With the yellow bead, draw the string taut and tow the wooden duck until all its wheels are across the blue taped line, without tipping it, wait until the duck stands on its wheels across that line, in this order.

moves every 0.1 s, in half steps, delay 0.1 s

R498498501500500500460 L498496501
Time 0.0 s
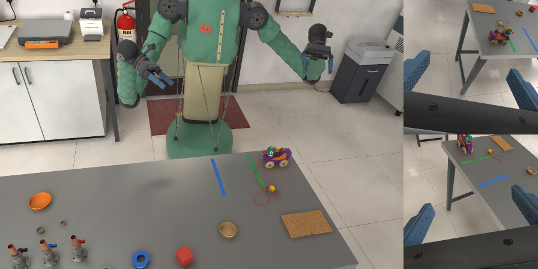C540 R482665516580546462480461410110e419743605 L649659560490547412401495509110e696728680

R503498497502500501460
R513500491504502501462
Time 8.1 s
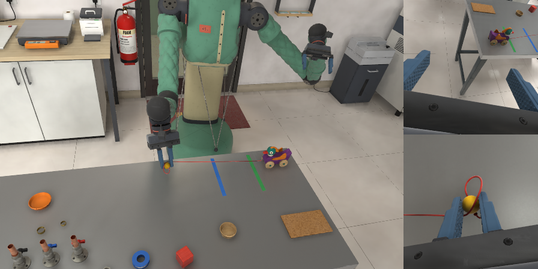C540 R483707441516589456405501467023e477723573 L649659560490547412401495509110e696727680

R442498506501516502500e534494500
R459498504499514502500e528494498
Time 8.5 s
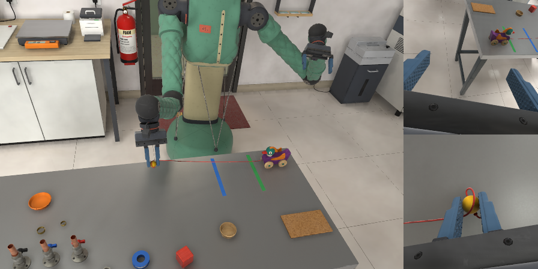C540 R474707441511589455403500477023e483722573 L649659560490547412401495509110e696727680

R495498503500502500500
hold
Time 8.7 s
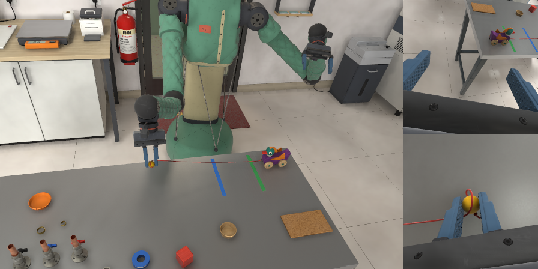C540 R473707441510589455403500478023e483722573 L649659560490547412401495509110e696727679

hold
hold
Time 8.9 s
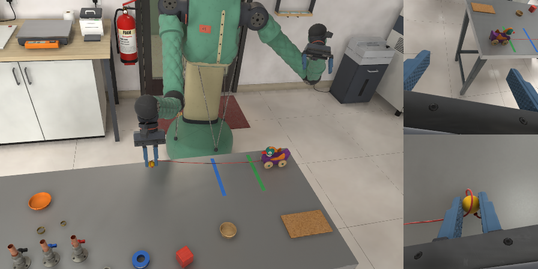C540 R473707441510589455402500478023e483722573 L649659560490547412401495509110e696727679

hold
R499496502
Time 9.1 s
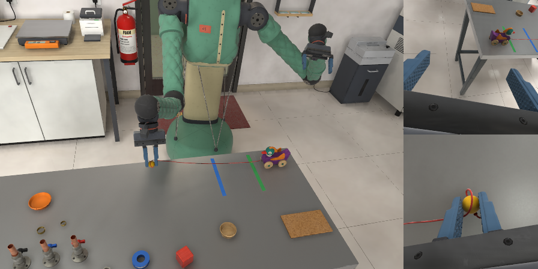C540 R473707441510589455403500478023e483722573 L649659560490547412401495509110e696727679

R497494503
R497494503
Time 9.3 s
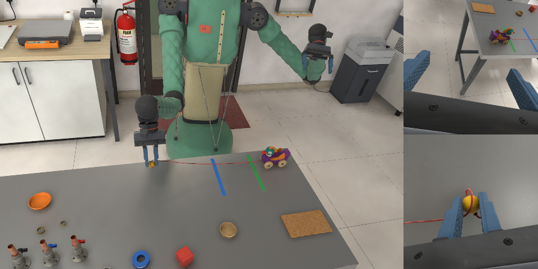C540 R473707441510589455403500478023e483722573 L649659560490547412401495509110e696727679

hold
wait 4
R494496500500502500500
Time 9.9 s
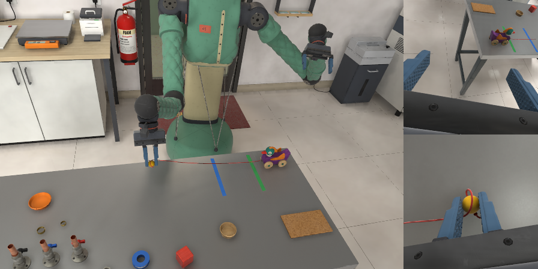C540 R473706442510589455403500478023e483722573 L649659560490547412401495509110e696727679

R485496500
R474494496500504500500
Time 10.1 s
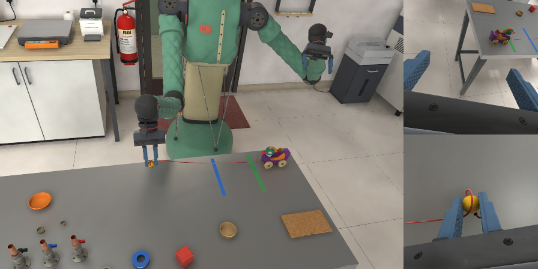C540 R472706441510589455402500479023e483722573 L649659560490547412401495509110e696727679

R464494494500506500500e501484490
R453492490498506499500e511476484
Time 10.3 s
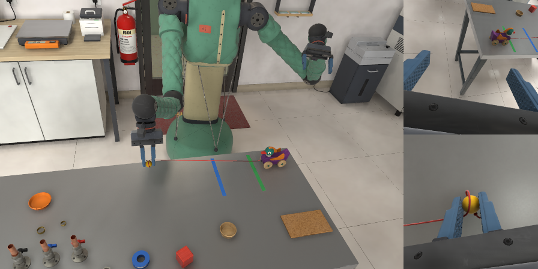C540 R468706440509589455402500481023e483721572 L649659560490547412401495509110e696727679

R445490488498506499500
R433488486500508500500
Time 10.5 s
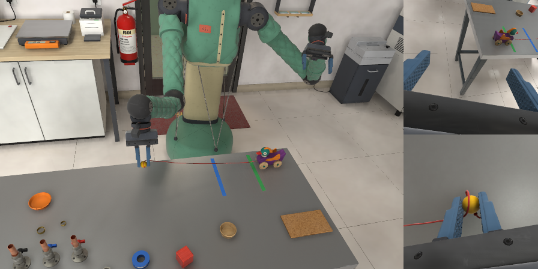C540 R463705439508589454402500482023e483719571 L649659560490547412401495509110e696727680

R423490485499508502500
R415488483498508499500
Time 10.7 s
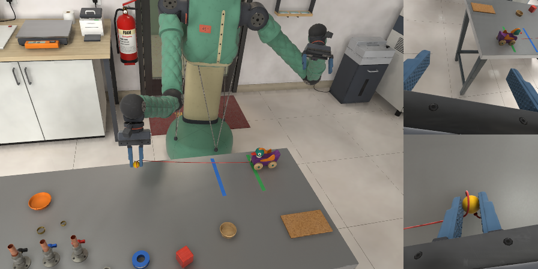C540 R456705437507589454401500485023e479717569 L649659560490547412401495509110e696727680

R410486481498508499500
R411486482498508499500
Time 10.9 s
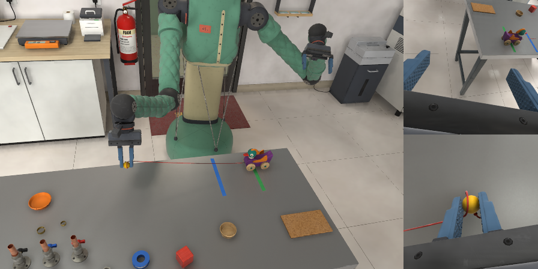C540 R447704435506589454401500488023e475714567 L649659560490547412401495509110e696727680

R410486481499508502500e443468481
R411486482499508502500
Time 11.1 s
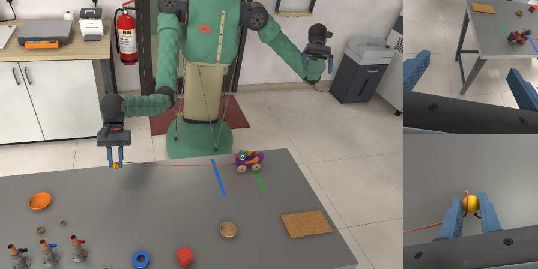C540 R438703433504588453400500491023e470711565 L649659560490547412401495509110e696727680

R408488481498508499500
R412488480498506499500
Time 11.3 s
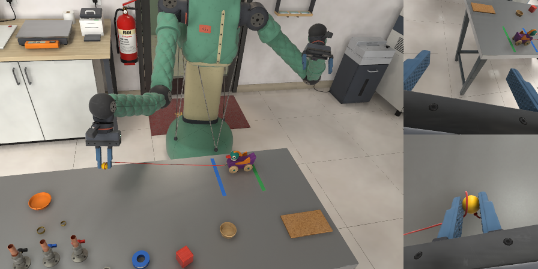C540 R429702430503588453400500494023e464708563 L649659560490547412401495509110e696727680

R411488482498508499500
R411486482498508499500
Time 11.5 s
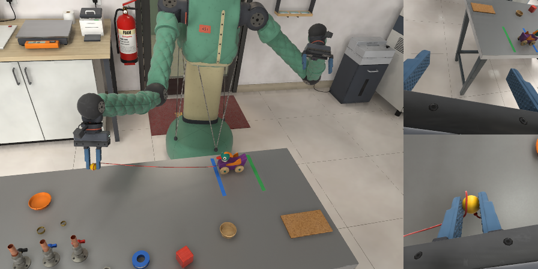C540 R420701428502588453400500496023e459704562 L649659560490547412401495509110e696728680

R411486482498508499500
R413486482499508502500
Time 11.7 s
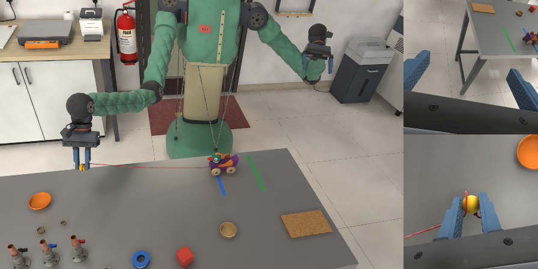C540 R411700426501588453400500499023e454700560 L649659560490547412401495509110e696728680

R417488484499508502500
R425488486498508499500
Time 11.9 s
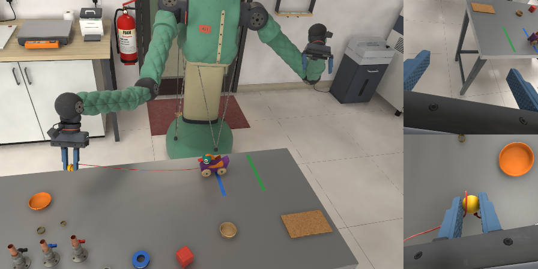C540 R403699424499588453400500501023e449695559 L649659560490547412401495509110e696728680

R433490488498508499500
R445492490498506499500e456456493
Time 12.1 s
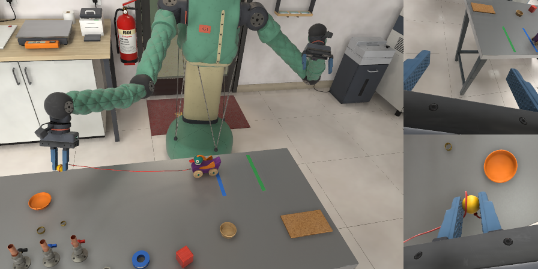C540 R395698422498588452400500504023e444691558 L649659560490547412401495509110e696728680

R450492491499506502500
R458490494498508501500
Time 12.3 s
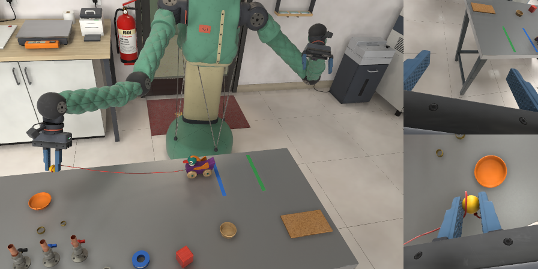C540 R390697421497588452400500506023e440687557 L649659560490547412401495509110e696728680

R468494497498506499500
R476494497498504499500
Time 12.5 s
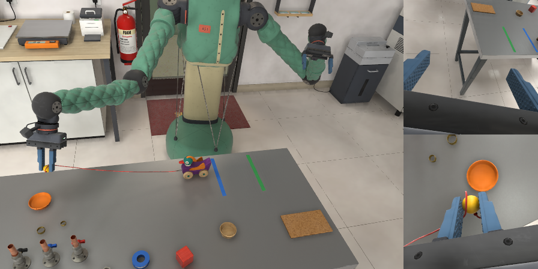C540 R387697420496588452400500509023e439685557 L649659560490547412401495509110e696728680

R482494499500504500500
hold
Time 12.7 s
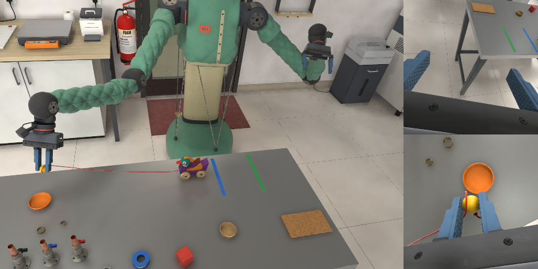C540 R385697420495587452401500510023e437684557 L649659560490547412401495509110e696728680

R495498503
hold
